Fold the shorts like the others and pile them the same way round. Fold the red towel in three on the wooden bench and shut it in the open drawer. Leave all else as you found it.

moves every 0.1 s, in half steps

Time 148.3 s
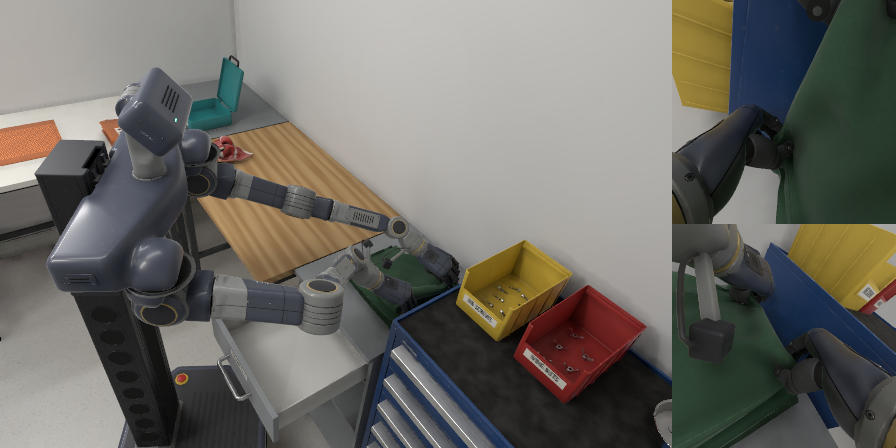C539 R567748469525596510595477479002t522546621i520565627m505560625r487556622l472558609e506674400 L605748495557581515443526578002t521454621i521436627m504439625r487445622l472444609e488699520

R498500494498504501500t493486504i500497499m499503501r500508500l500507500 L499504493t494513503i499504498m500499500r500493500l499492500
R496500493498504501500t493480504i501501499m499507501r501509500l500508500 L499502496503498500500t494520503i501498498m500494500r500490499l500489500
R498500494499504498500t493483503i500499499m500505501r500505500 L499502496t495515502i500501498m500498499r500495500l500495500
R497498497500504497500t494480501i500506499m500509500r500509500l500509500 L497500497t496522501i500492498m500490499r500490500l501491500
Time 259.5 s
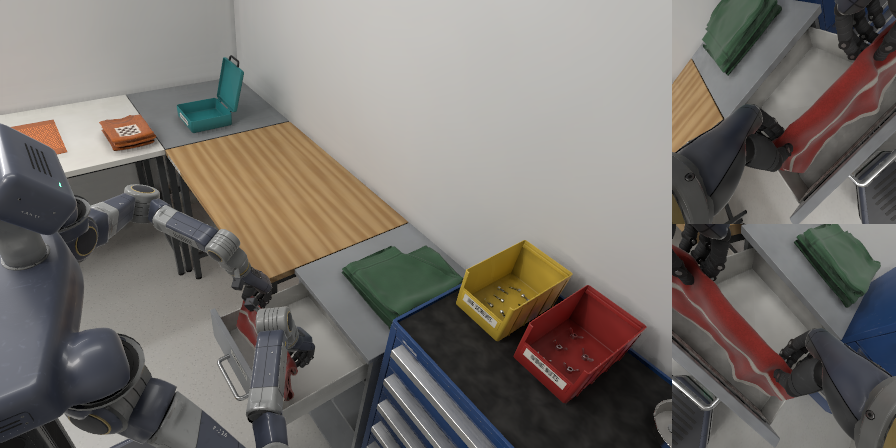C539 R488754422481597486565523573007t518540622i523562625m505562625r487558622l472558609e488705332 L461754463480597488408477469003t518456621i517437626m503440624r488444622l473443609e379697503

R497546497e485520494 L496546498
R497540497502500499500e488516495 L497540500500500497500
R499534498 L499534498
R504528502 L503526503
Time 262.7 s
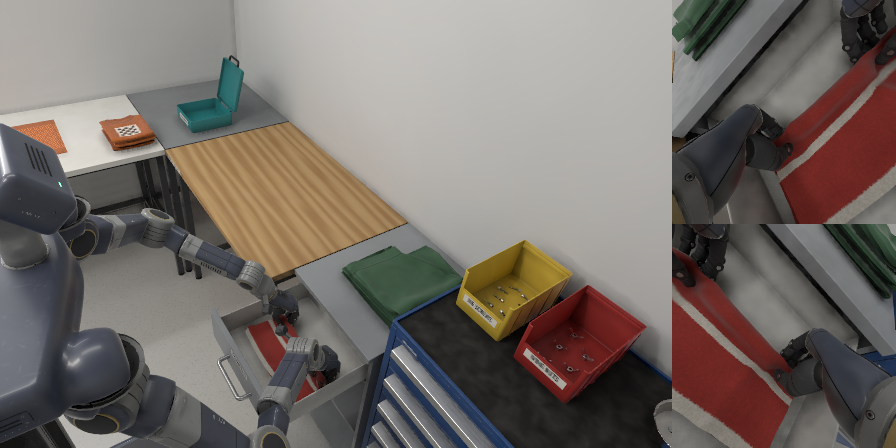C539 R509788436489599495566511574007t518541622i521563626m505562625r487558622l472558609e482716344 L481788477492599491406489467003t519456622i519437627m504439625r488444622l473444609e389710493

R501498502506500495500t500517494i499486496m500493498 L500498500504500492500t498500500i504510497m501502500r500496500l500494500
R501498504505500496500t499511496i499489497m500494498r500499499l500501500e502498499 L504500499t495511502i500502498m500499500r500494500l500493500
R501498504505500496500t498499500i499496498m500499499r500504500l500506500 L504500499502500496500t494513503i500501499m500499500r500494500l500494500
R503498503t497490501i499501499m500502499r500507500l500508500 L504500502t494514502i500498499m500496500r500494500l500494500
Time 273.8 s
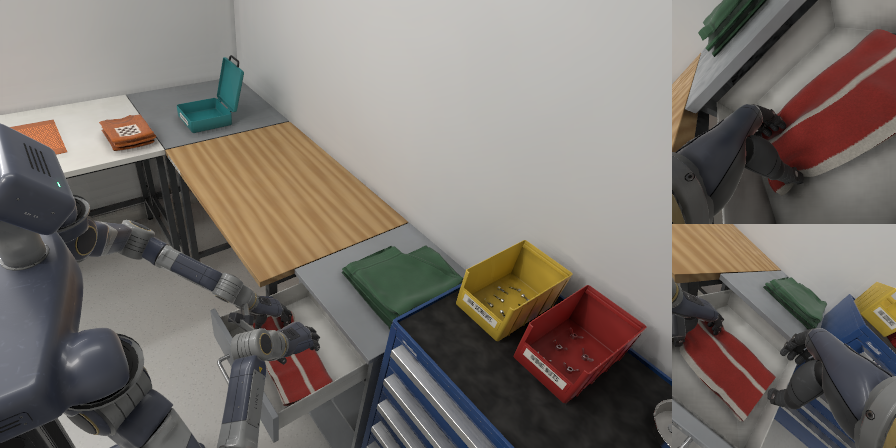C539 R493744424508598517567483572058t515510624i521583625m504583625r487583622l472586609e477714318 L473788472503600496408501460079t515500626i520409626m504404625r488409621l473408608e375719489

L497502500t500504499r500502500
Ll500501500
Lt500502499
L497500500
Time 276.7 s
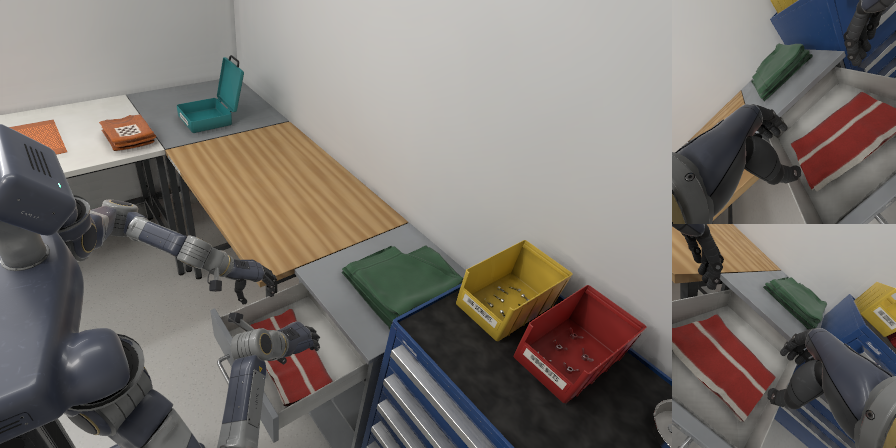C539 R493744424508598516567483572058t515510624i521583625m504583625r487583622l472586609e477714318 L464744467518598501408517466062t515491625i521415625m504415625r488413621l472412609e363707499

R474502493505506491500t500502500m500498500r500498500l500498500 L492486512498502501500
R462504492507508489500t500505500i500497500m500498500r500496500l500497500 L488482520498502501500
R458506491508508488500t501515498i500492499m500495499r500494500l500494500 L488480523498502501500
R455508490508508488500t500504500i500495500m500495500l500496500 L486476524500504503500
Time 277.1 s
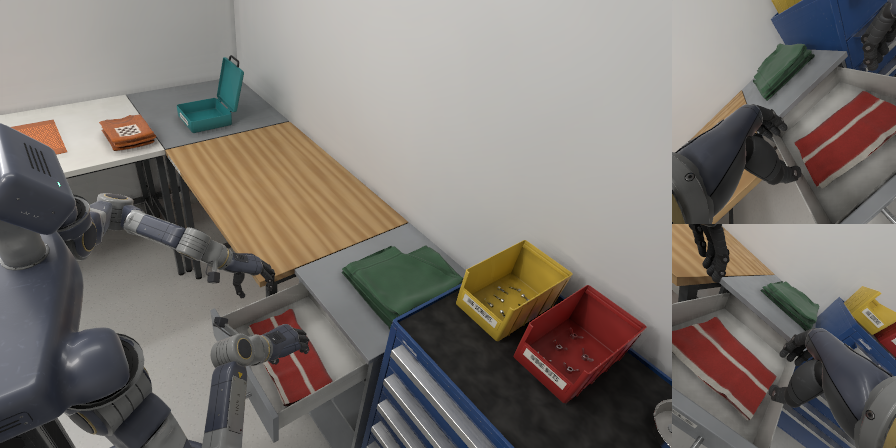C539 R487745422516596521569474567045t515519624i521578625m504579625r487579622l472580609e469720317 L462741471517599500407516467062t515492625i521415626m504414625r488413621l472412609e360703501

R454510492508508488500t500503500i500495500m500496500r500494500l500496500 L486474527500504503500
R450512490508508488500i500497501m500496501l500496500 L485474528500504503500
R444514489507508489500t500502500i500495500m500496500r500494500l500495500e476516496 L484472531500504503500
R439516489507508489500t500503500i500496500m500495500l500495500 L483470533500504503500
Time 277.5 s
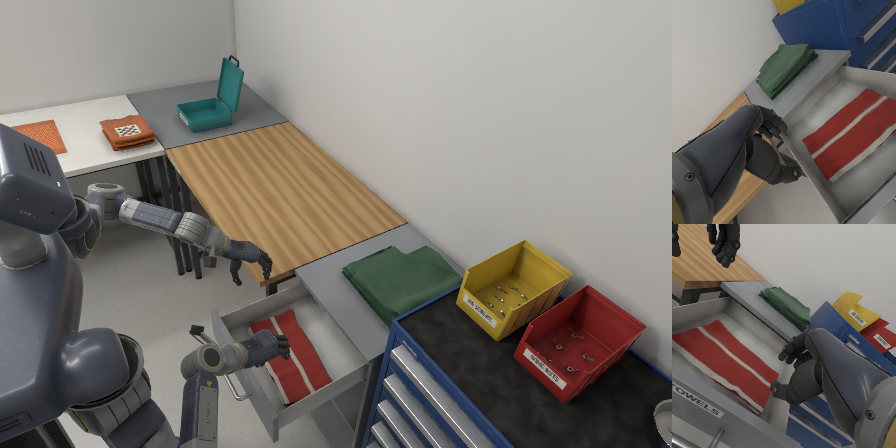C539 R476748421526593525570464561036t515522624i521572626m504574625r487572622l472574609e461726315 L459735477515599499406514470062t515492625i521415626m504414625r488413621l472412609e355696503

R436520489507508489500i500494500m500495500r500494500l500495500 L483472533500502503500e475460511
R437522490507508489500t500503500i500496500m500495500l500496500 L484472531500504503500
R440524493508508488500t500503500i500495500m500495500r500495500l501495500e511510532 L484472531500504503500
R441530497508508488500t500503500i500496500m500495500l501496500e518510547 L485472528498504504500
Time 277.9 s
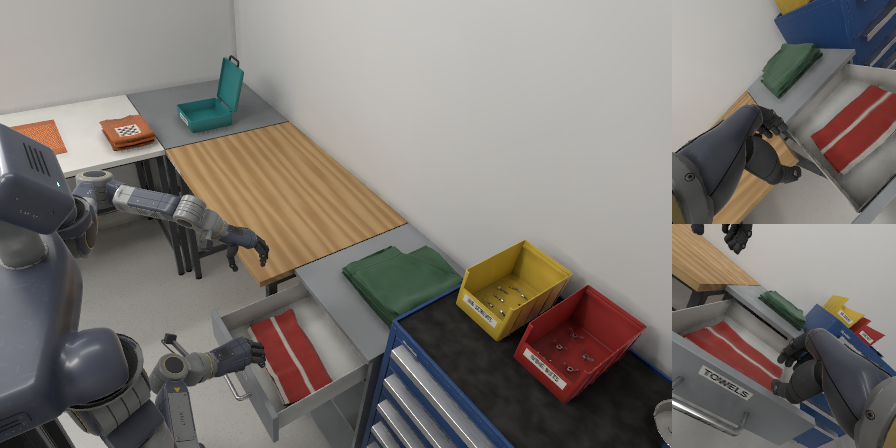C539 R465752419534590528571456555028t515525624i521566626m504568625r487567622l472569609e460728319 L456730483513599499405512472062t515492625i521415626m504414625r488413621l472412609e350688505

R442534502505508488500t500506500i500495500m500495500r500495500l500494500e511516556 L486474527
R441540505507508489500t500503500i500496500m500495500e501520564 L486476527498502501500
R445544506507508489500t500506500i500494500m500495500r500494500l500495500e489524561 L486478524498504501500
R454542507507508489500t500503500m500495500l500496500e474526547 L487480519500504503500
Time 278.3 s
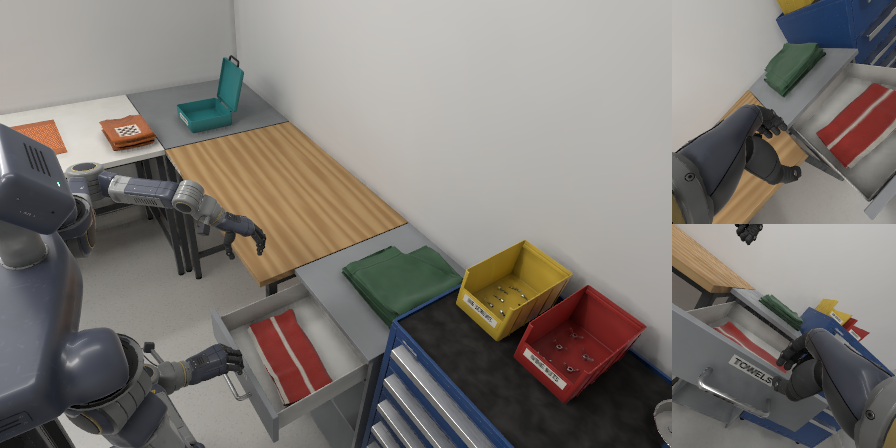C539 R451761420545584531569445547016t515530624i521560626m504561625r487561622l472563609e461732332 L453724490511599497404510475062t515492625i521415626m504414625r488413621l472412609e346682505

R465540508508508488500t500504500i500494500m500495500r500494500l500494500e468524537 L490482516
R476536509508508488500t500504500i500494500m500495500r500494500l500494500e468520527
R486532509507506489500i500494500m500495500r500494499l500494500e472516523 L498496501
R495530509503504495500t500504500m500495500e485508520
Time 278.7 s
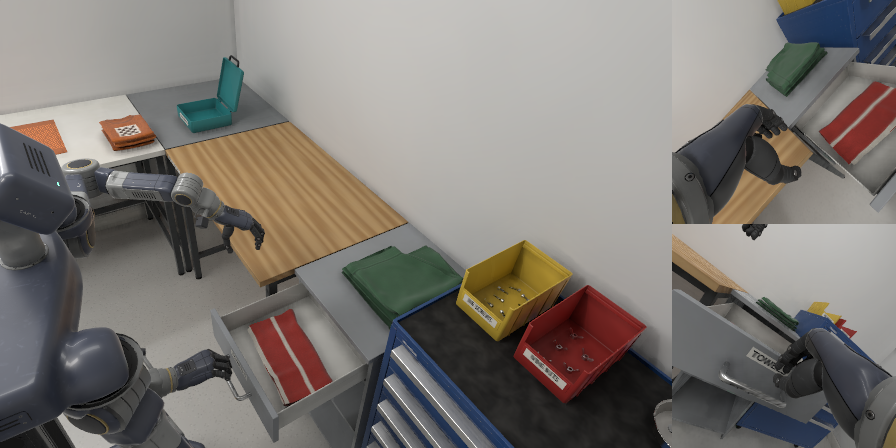C539 R446768423554577533566436540004t515535624i521553626m504555625r487553622l472555609e454737339 L451722493510599497403509476062t515492625i521415626m504414625r488413621l472412609e344680505

R502528512502502499500t500504500i500497499m500495500e490504513
R507524512t500504500r500499500
R512522511t499504500
R509514508t499505500
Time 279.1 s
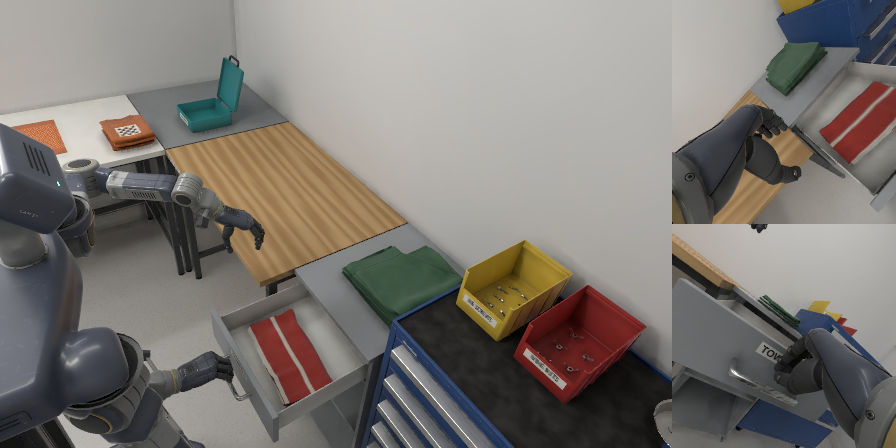C539 R447774426555577533566436539000t515539624i521551625m504550625r487551621l472554609e452737340 L451722493510599497403509475062t515492625i521415626m504414625r488413621l472412609e344680505

Rt500503499
Rt502514495i499491497m500496498
Rt504528487i498484493m500492496
Rt503523490i498486494m500494497
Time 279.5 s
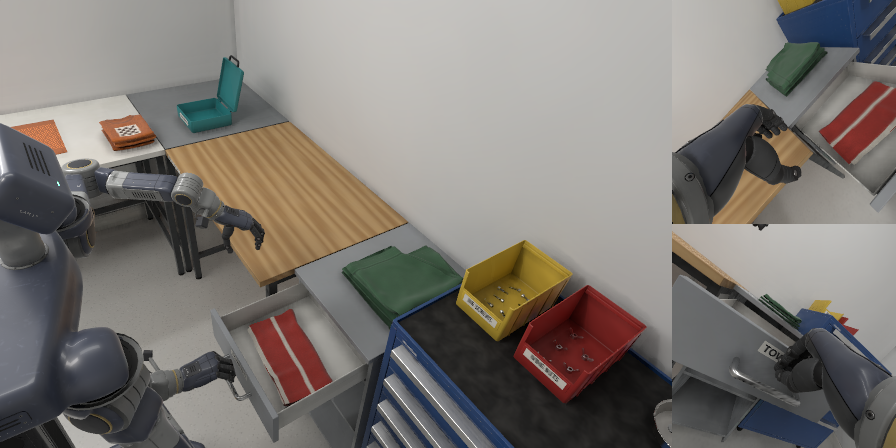C539 R448775426555577533566436539000t515544623i522550626m504549625r487551621l472554609e452737340 L451722493510599497403509475062t515492625i521415626m504414625r488413621l472412609e344680505

R504498502502500499500t502513495i498491496m500497498
R511498507t501502499i499496499m501500500
R516500510500500497500t501498500i501497499m501501500
R519500510502498496500
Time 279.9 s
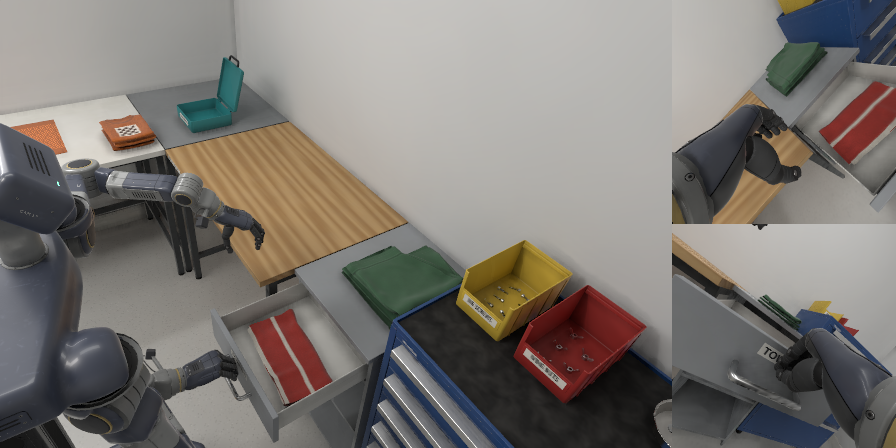C539 R450775428556576533565435539000t515543623i522551626m504549625r487551621l472554609e452737340 L451722493510599497403509475062t515492625i521415626m504414625r488413621l472412609e344680505

R519500510
R522498510503500497500
R526500515502500496500i500501500
R530500517502500496500
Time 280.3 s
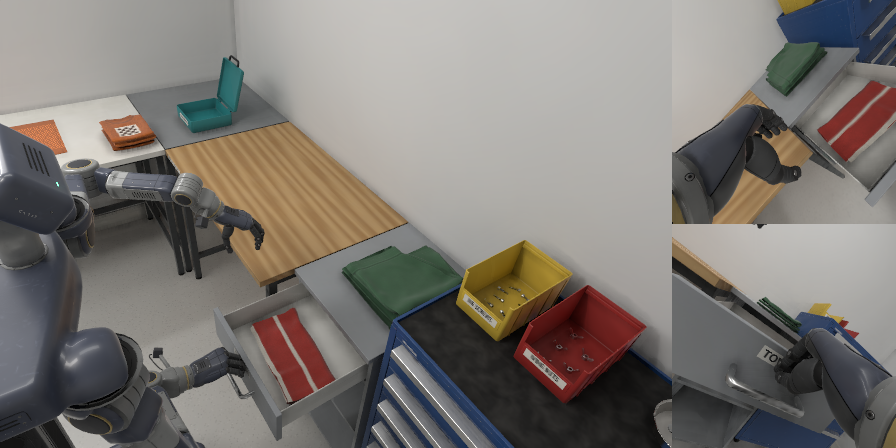C539 R454775431558574535563433538000t514539624i521548625m505547624r487551621l472554609e453737340 L451722493510599497403509475062t515492625i521415626m504414625r488413621l472412609e344680505

R530500517
R530500517503498497500
R531500518i501502500
R532500520503500497500
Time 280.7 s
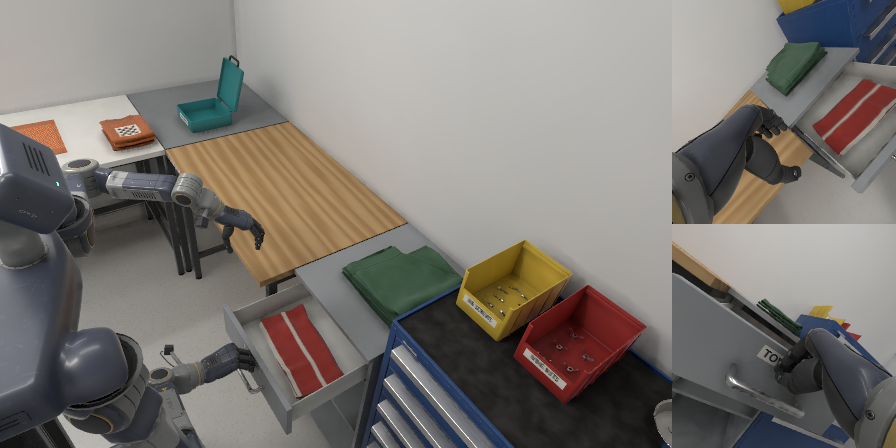C539 R461775435559573536562431538000t514539624i521548625m505548624r487551621l472554609e453737341 L451722493510599497403509475062t515492625i521415626m504414625r488413621l472412609e344680505

R534498519503500497500t500503498
R534498519
R535500520502498496500
R535500520e495504504
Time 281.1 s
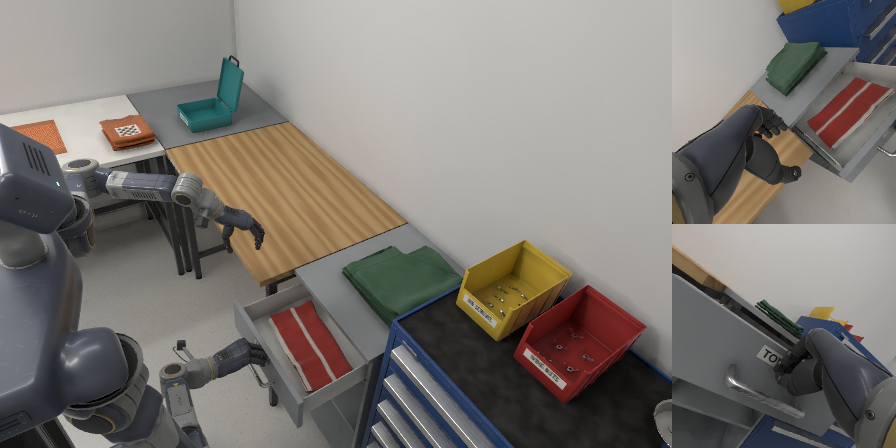C539 R467775439560571537561430537000t514539623i522548625m505547624r487551621l472554609e453737342 L451722493510599497403509475062t515492625i521415626m504414625r488413621l472412609e344680505

R536500522e495504504
R536500522503500497500
R536500522
R536498522503498497500
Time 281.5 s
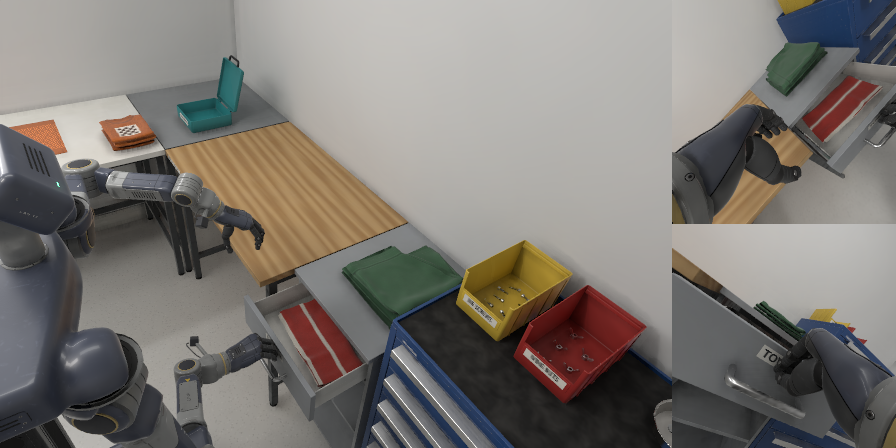C539 R475775445561569538559428536000t514539623i522548625m505547624r487551621l472554609e453738343 L451722493510599497403509475062t515492625i521415626m504414625r488413621l472412609e344681505

R536498522
R536498522502500496500
R536498522
R536498522503500497500
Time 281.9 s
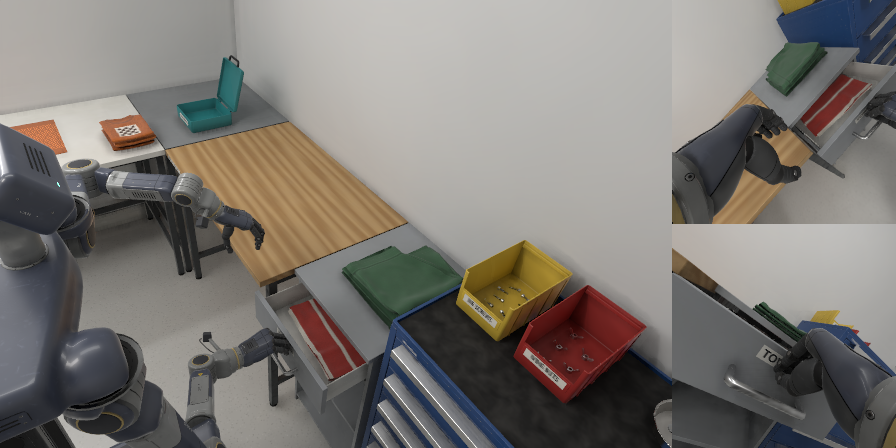C539 R483775450563567539557426536000t514539623i522548625m505547623r487551621l472554609e455737347 L451722493510599497403509475062t515492625i521415626m504414625r488413621l472412609e344681505

R536498522503498497500
R535500520
R535500520503498497500
R534500521
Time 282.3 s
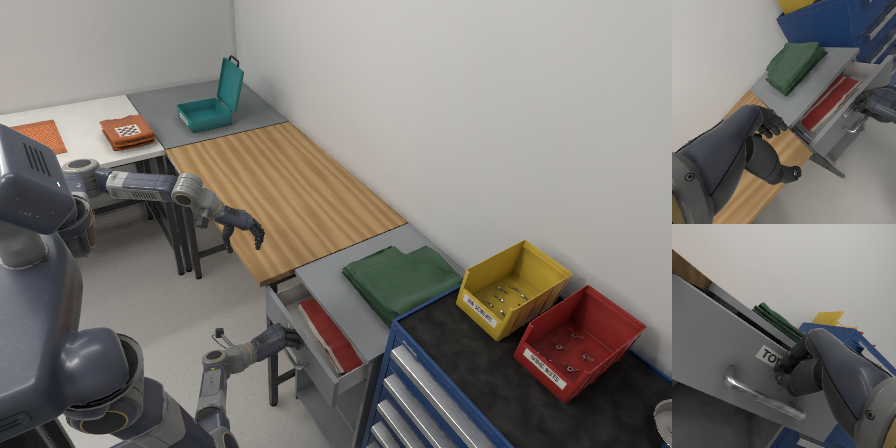C539 R490775454563566541556425535000t514539623i522548625m505547624r487551621l472554609e458735352 L451722493510599497403509475062t515492625i521415626m504414625r488413621l472412609e344681505

R532500520500500497500
R531498518500500497500
R530498517503500497500
R530498517503498497500
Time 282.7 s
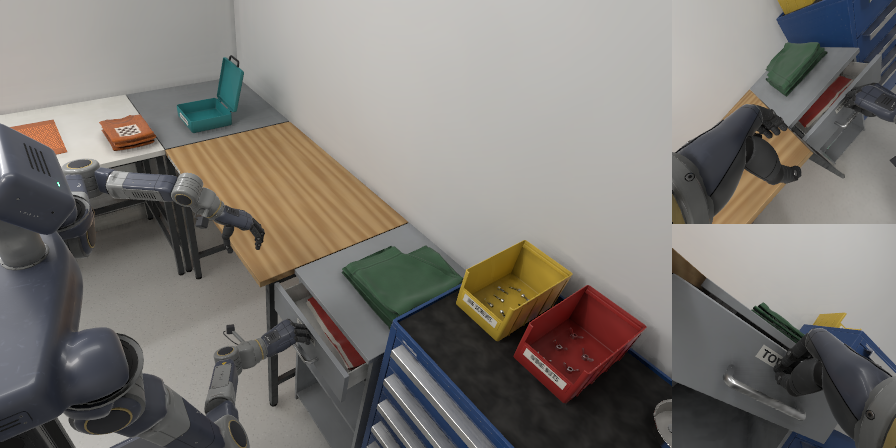C539 R497775460565564542554423534000t514539623i522548625m505547624r487551621l472554609e461733357 L451722493510599497403509475062t515492625i521415626m504414625r488413621l472412609e344681505

R528500515
R526500515502500496500
R524500514
R524498514502500499500
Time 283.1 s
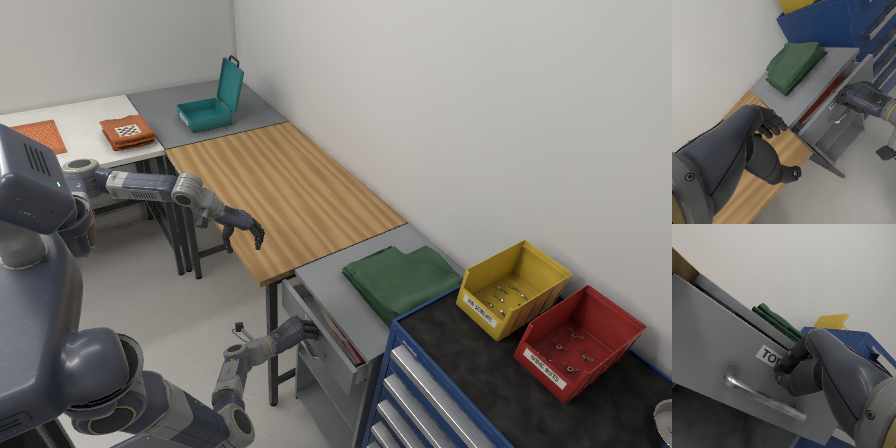C539 R503775463566562543552421534000t514539623i522548625m505547624r487551621l472554609e463731362 L451722493510599497403509475062t515492625i521415626m504414625r488413621l472412609e344681505

R524498514502498499500
R523500512503498497500
R519500510
R515498508500500497500
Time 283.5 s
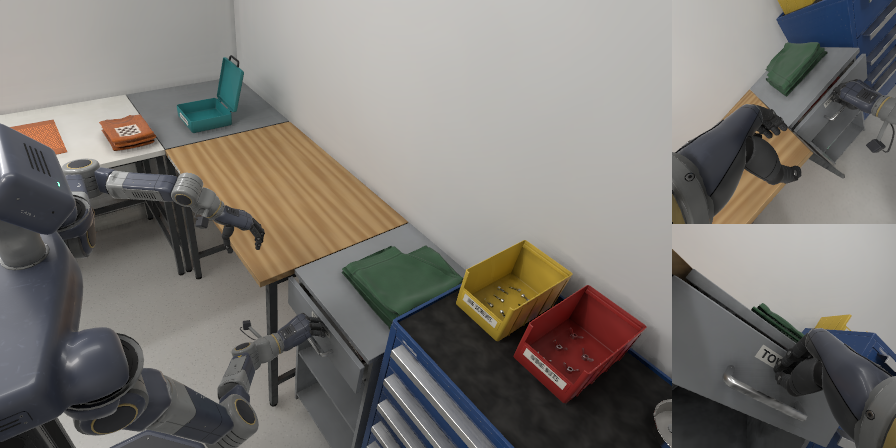C539 R508775466567560544550420533000t514539623i522548625m505548624r487551621l472554609e464729366 L451722493510599497403509475062t515492625i521415626m504414625r488413621l472412609e344680505

R512498505502500496500
R508498504
R507498502503498497500
R506498501
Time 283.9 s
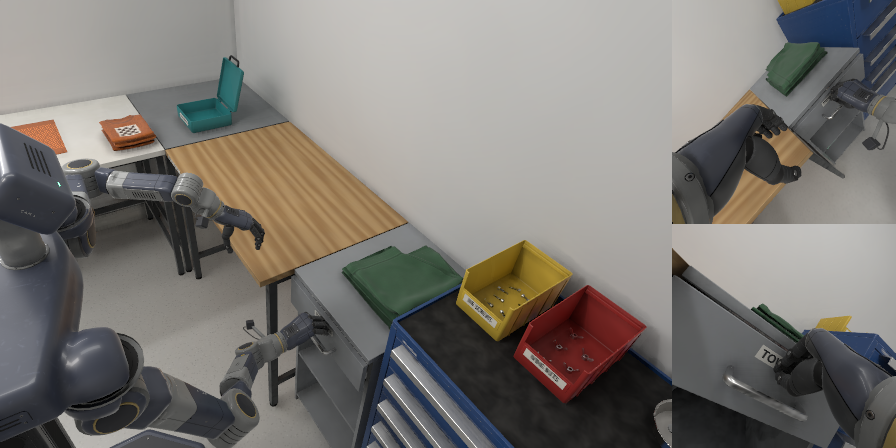C539 R510775468568558545548419532000t514539623i522548625m505548624r487551621l472554609e464728368 L451722493510599497403509475062t515492625i521415626m504414625r488413621l472412609e344681505

hold
hold
hold
R503500500
R506500501
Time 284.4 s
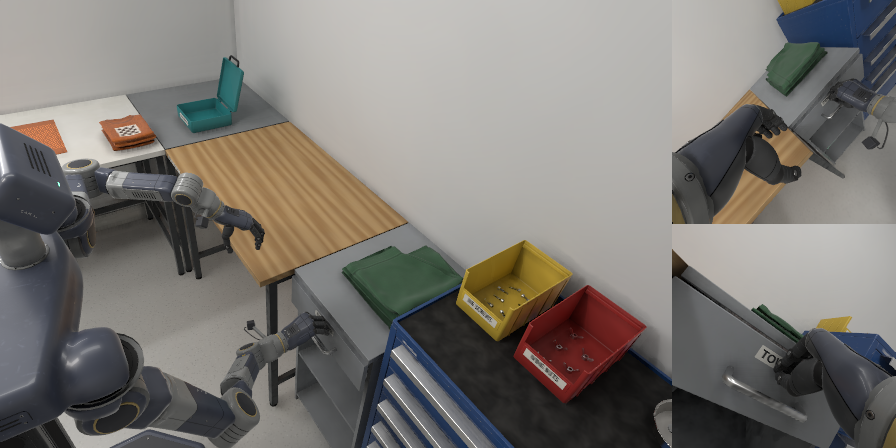C539 R510775468568557546548418532000t514539623i522548625m505548624r487551621l472554609e464728369 L451722493510599497403509475062t515492625i521415626m504414625r488413621l472412609e344680505

R508500504
R509498505
R509498505
R508498504
